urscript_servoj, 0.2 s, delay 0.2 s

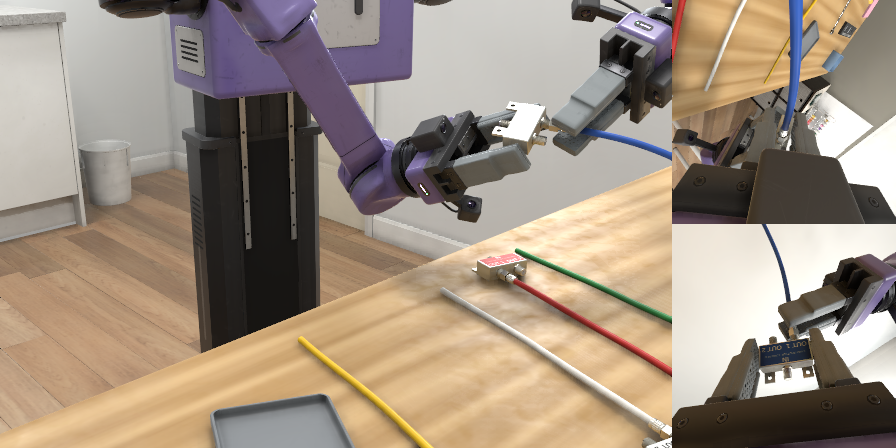R joints 104 6 34 107 -67 129 -51, 557 -18 187, 90 24 37, -40 79 47, 54. L joints 117 22 41 76 31 -57 29, 594 8 199, -1 -84 -55, 36 -51 78, 21. Torso joints 685. Camera 1106 -570 362, -81 49 -33, 52 85 -1
servoj([1.8120, 0.0974, 0.5988, 1.8740, -1.1769, 2.2455, -0.8889]) # right
rq_move(108) # right
servoj([2.0419, 0.3765, 0.7135, 1.3237, 0.5344, -0.9990, 0.5017]) # left
rq_move(199) # left
set_torso([0.685])

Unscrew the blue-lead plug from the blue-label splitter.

servoj([1.6267, 0.2801, 1.0970, 1.9769, -0.7735, 2.1145, -0.3993]) # right
rq_move(135) # right
servoj([1.8255, 0.5833, 0.9380, 1.4275, 0.6306, -0.8570, 0.0505]) # left
set_torso([0.684])
